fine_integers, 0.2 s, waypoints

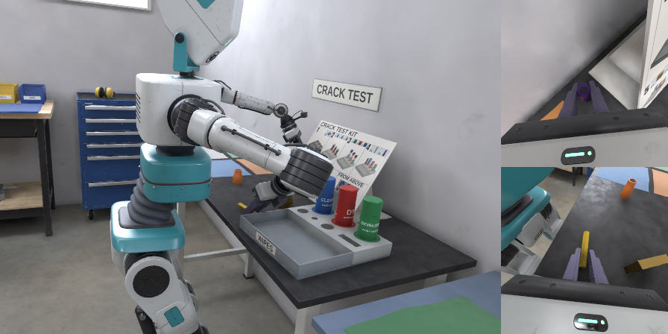R 283 -67 18, -20 68 -71, 96 27 -1, 20. L 679 286 70, 48 -31 -82, -54 -84 0, 26. Base. Camera -149 -1114 489, 35 89 -28, 94 -35 8
28339,-6731,1764,-14776,-19475,-6035,2001,67879,28561,6950,27278,-8018,8588,2559,0,0,0

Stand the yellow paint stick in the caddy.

28320,-6715,1857,-14799,-19578,-6111,1335,67929,28481,6844,27237,-8114,8646,2348,-60,-2,1
